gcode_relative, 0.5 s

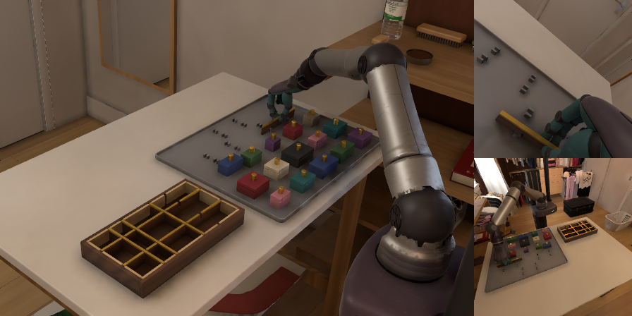R 587 -482 35, 0 0 -100, 99 -15 0, 1, tips 15 38 124, 24 54 125, 7 54 125, -10 40 62, -21 39 56. Base. Camera -55 990 880, 39 -75 -53, -87 -50 6

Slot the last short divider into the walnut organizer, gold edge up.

G91 G1 X-3.2 Y52.2 Z77.5 A0.0 B0.0 C-6.7 S0.0
M100 (ring) 0.2 -0.3 -2.8
M100 (little) -0.9 1.0 -2.8
